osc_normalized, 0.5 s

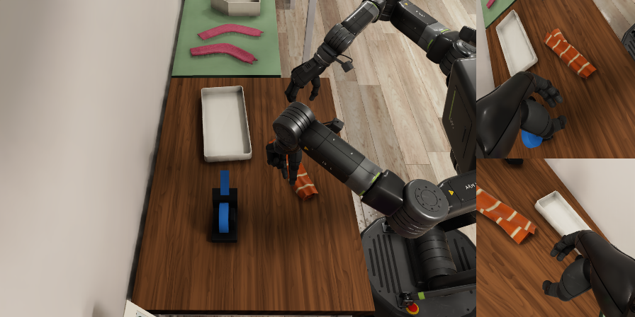R 519 -200 109, 0 -1 -100, 94 35 -1, 44, tips 14 17 124, 24 77 125, 6 76 125, -10 40 66, -21 39 60. L 578 196 187, -7 33 -94, -19 92 34, 22, tips 15 -28 124, 24 -65 125, 6 -65 125, -10 -40 66, -21 -39 60. Base. Camera 664 954 1078, 4 -68 -74, -100 -5 -1

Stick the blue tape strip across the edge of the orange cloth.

[-0.021, 0.002, 0.012, -0.001, -0.003, 0.000, 0.07, 0.000, 0.000, 0.000, 0.000, 0.000, 0.000, 0.000, 0.000, 0.000, 0.000, 0.000, 0.000, 0.000, 0.000, 0.000, -0.023, 0.005, 0.016, -0.001, -0.004, 0.000, 0.54, 0.000, 0.000, 0.000, 0.000, 0.000, 0.000, 0.000, 0.000, 0.000, 0.000, 0.000, 0.000, 0.000, 0.000, 0.000, 0.150, 0.009, -0.079]
